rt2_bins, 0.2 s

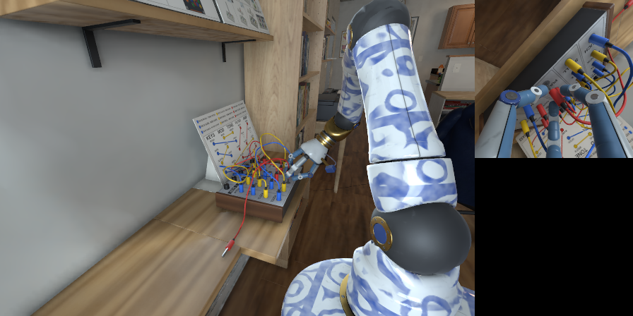R 373 -331 92, 57 28 -77, 68 37 64, 24, tips 0 -20 146, 17 10 147, -17 10 147. Base. Camera 120 356 459, 53 -76 -39, -83 -56 -4

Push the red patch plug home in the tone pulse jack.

0 130 129 129 110 164 127 213 128 128 128 128 128 128 128 128 128 128 128 128
